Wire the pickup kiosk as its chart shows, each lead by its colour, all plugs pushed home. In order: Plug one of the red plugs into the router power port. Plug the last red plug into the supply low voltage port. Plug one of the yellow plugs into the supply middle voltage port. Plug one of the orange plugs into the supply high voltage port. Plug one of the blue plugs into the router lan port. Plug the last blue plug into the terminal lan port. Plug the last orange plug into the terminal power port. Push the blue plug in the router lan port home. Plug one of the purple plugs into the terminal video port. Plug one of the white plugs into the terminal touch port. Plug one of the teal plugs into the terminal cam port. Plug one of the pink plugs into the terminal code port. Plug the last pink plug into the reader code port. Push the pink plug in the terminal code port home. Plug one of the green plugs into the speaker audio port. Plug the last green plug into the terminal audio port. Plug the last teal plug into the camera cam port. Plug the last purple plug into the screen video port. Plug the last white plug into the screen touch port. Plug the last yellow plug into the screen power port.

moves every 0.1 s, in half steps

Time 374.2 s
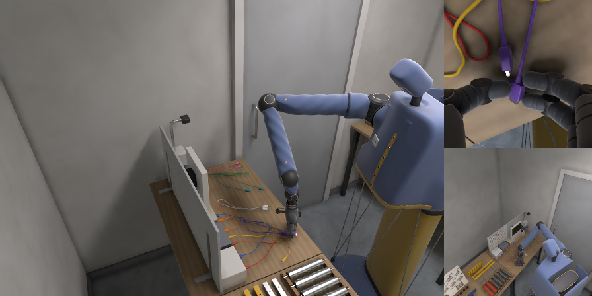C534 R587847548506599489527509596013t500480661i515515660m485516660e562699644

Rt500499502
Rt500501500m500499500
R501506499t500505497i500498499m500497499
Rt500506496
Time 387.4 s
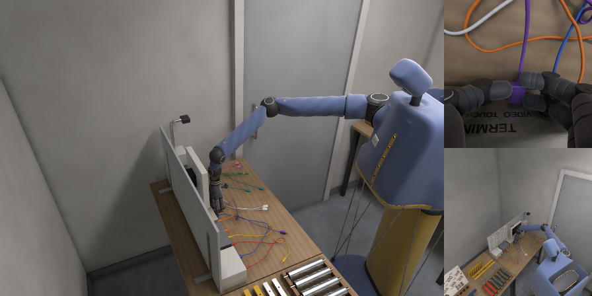C534 R482841588497598481547485413010t500481659i515511660m485517660e566713663

R481496488
R485498489
R483498489
hold
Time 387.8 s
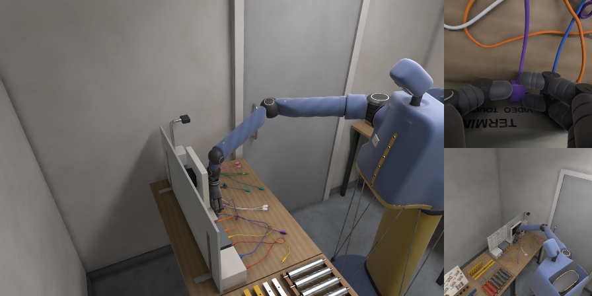C534 R481841587498598481546485413010t500481659i515511660m485517660e566713661

R501498499
hold
hold
hold
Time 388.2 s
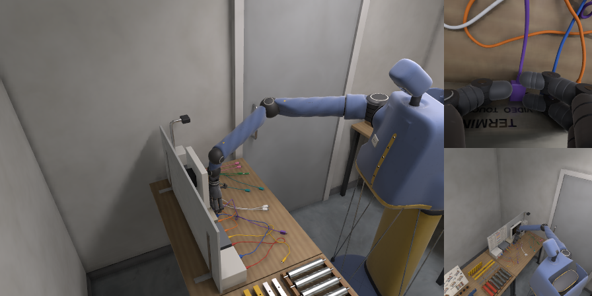C534 R481841587497598481547485413010t500481659i515511660m485517660e566713663

R500498494
hold
Rt500518489i500486492m500484493
R501498496t500512493i500493495m500490495
R503500497t500501497i500505498m500500498
Rt500494500i500512500m500506500
